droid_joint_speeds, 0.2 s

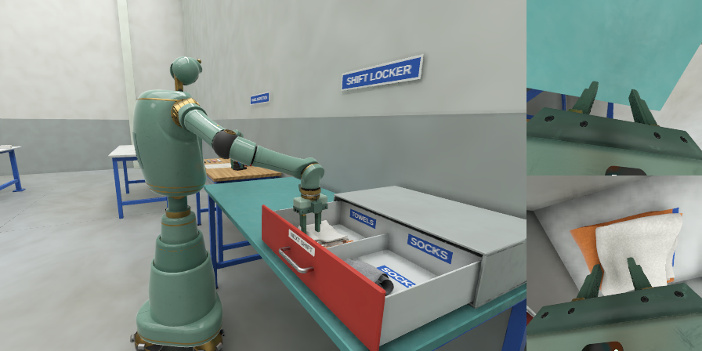R joints 31 69 -36 57 103 -84 94, 384 -649 898, 6 -1 -100, 100 0 6, 46. L joints 66 60 -77 104 104 -98 -17, 432 323 960, 0 0 -100, -100 0 0, 56. Torso joints 416. Base. Camera -105 -1336 1265, 40 89 -21, 91 -40 1

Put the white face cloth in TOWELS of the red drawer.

[0.07, 0.21, 0.02, 0.24, 0.19, -0.30, 0.22, 0.58, 0.00, 0.00, 0.00, -0.01, 0.00, 0.00, 0.00, 0.49, 0.000, 0.000, 0.000, 0.00]
